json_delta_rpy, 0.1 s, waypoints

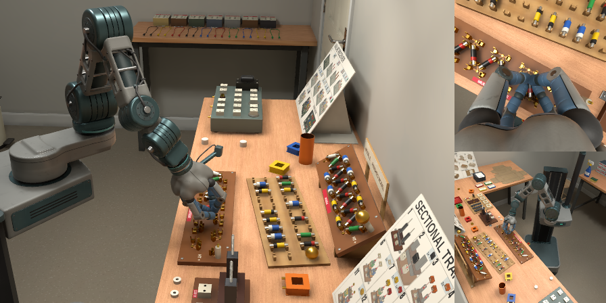R 296 -396 61, 44 -21 -87, -86 -39 -34, 8, tips 0 -10 153, 6 0 151, 0 16 156, -17 0 156. Base. Camera -587 -1161 794, 70 57 -44, 64 -77 1

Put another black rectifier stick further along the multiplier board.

{"arm": {"position": {"x": -0.8, "y": 1.8, "z": -10.0}, "rotation": {"roll": 0.5, "pitch": -0.5, "yaw": 0.5}, "grip": 0.00, "thumb": {"thumb_x": 0.0, "thumb_y": 15.1, "thumb_z": -10.1}, "index": {"index_x": -20.2, "index_y": 0.0, "index_z": -14.2}, "middle": {"middle_x": 0.0, "middle_y": -30.8, "middle_z": -21.0}, "ring": {"ring_x": 31.8, "ring_y": 0.0, "ring_z": -21.6}}, "base": {"forward": 0.3, "left": 0.0, "turn_left": 0.0}}
